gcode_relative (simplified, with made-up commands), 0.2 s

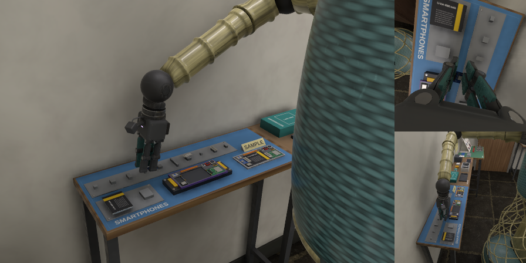R 657 -66 72, 7 16 -99, 93 -37 1, 19. Camera -2 550 636, 55 -70 -46, -78 -62 2

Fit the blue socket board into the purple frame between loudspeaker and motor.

G91 G1 X-8.8 Y-2.6 Z-0.2 A0.1 B-0.1 C8.0 S14.6
